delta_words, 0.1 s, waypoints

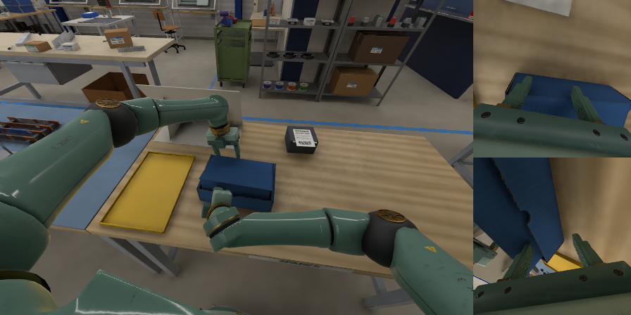R -66 505 293, -21 69 69, -15 68 -72, 69. L -33 504 497, 17 98 -4, 97 -17 -19, 70. Base. Head 17 46. Camera 1427, 0 72 70, 100 0 0

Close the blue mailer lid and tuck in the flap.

R right 1 down 1 away 2 tipaway 0 close 1 L right 1 up 41 near 10 tipaway 0 B500500500 E504500
